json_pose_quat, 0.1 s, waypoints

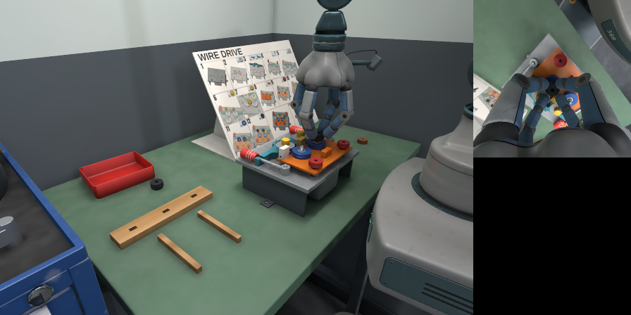R 333 -58 133, 0 0 -100, 14 99 0, 25, tips 0 -21 157, 23 0 157, 0 23 157, -22 0 157. Base. Camera 133 524 364, 52 -72 -45, -82 -58 -1
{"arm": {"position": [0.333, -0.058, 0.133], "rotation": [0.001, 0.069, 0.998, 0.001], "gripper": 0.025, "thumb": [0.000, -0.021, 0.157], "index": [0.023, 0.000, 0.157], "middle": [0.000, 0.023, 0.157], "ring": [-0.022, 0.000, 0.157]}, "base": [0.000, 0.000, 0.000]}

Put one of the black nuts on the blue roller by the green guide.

{"arm": {"position": [0.333, -0.058, 0.138], "rotation": [0.001, 0.021, 1.000, 0.001], "gripper": 0.000, "thumb": [0.000, -0.001, 0.146], "index": [-0.007, 0.000, 0.139], "middle": [0.000, -0.008, 0.139], "ring": [0.007, 0.000, 0.140]}, "base": [0.000, 0.000, 0.001]}
